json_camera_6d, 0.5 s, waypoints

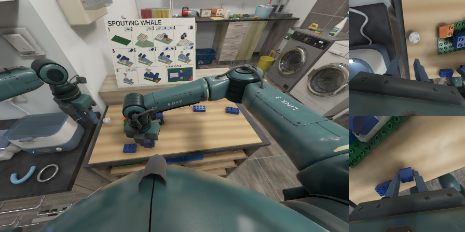R -110 113 479, 0 67 75, 99 8 -7, 38. L -351 14 484, 0 67 75, 98 15 -14, 38. Base. Head -7 48. Camera 464, 0 -67 -74
{"right": {"position": [-0.110, 0.113, 0.479], "rotation": [0.110, -0.742, 0.662, 0.994, 0.084, -0.072], "gripper": 0.038}, "left": {"position": [-0.351, 0.014, 0.484], "rotation": [0.207, -0.729, 0.652, 0.978, 0.155, -0.138], "gripper": 0.038}, "base": [0.000, 0.000, 0.000], "head": [-0.131, 0.839]}

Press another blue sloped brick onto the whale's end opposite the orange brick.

{"right": {"position": [-0.110, 0.109, 0.474], "rotation": [0.110, -0.742, 0.662, 0.994, 0.083, -0.071], "gripper": 0.000}, "left": {"position": [-0.351, 0.014, 0.484], "rotation": [0.207, -0.729, 0.652, 0.978, 0.154, -0.138], "gripper": 0.038}, "base": [0.000, 0.000, 0.000], "head": [-0.130, 0.838]}
